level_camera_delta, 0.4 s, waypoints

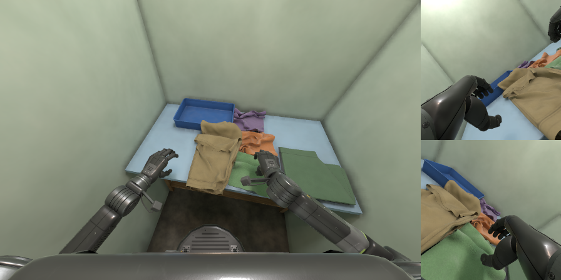R 207 545 313, 3 94 34, 9 -35 93, 49, tips 15 15 124, 21 79 126, 4 79 126, -12 79 122, -28 82 109. L -164 531 312, 29 77 58, -33 64 -69, 54, tips 15 -12 124, 21 -82 125, 4 -82 125, -13 -82 122, -27 -84 109. Base. Head 0 50. Camera 667, 0 77 64, 100 0 0

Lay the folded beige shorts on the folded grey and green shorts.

R500500500500500500499t500501500i500500500m500499500r500499500l500499501 L493503496500500500499t500499500i500501500m500501500r500500500 B500500500 E500500
